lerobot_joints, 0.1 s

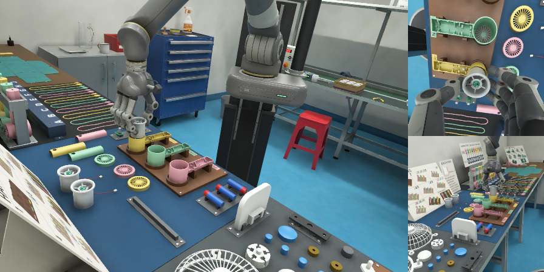R joints 18 37 -40 115 22 50 -64, 353 -367 110, -2 4 -100, 86 -50 -4, 45, tips 0 -35 176, 30 33 178, 0 34 178, -30 33 178. Torso joints 810. Base. Camera 1206 -52 502, -90 -10 -42, -16 98 12
{"j1.pos": 18.1, "j2.pos": 37.3, "j3.pos": -40.5, "j4.pos": 115.5, "j5.pos": 22.4, "j6.pos": 50.3, "j7.pos": -63.9, "grip.pos": 30, "thumb_x.pos": 0.0, "thumb_y.pos": -34.8, "thumb_z.pos": 176.0, "index_x.pos": 30.3, "index_y.pos": 33.2, "index_z.pos": 178.3, "middle_x.pos": 0.0, "middle_y.pos": 33.5, "middle_z.pos": 178.4, "ring_x.pos": -30.3, "ring_y.pos": 33.0, "ring_z.pos": 177.9, "t1.pos": 810.2, "forward.pos": 0.0, "left.pos": 0.0, "turn_left.pos": 0.0}

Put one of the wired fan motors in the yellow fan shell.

{"j1.pos": 20.0, "j2.pos": 34.5, "j3.pos": -38.5, "j4.pos": 118.8, "j5.pos": 27.4, "j6.pos": 44.6, "j7.pos": -66.7, "grip.pos": 28, "thumb_x.pos": 0.0, "thumb_y.pos": -34.2, "thumb_z.pos": 175.2, "index_x.pos": 30.3, "index_y.pos": 32.2, "index_z.pos": 178.3, "middle_x.pos": 0.0, "middle_y.pos": 32.4, "middle_z.pos": 178.1, "ring_x.pos": -30.3, "ring_y.pos": 32.8, "ring_z.pos": 177.8, "t1.pos": 810.2, "forward.pos": 0.2, "left.pos": 0.0, "turn_left.pos": 0.0}
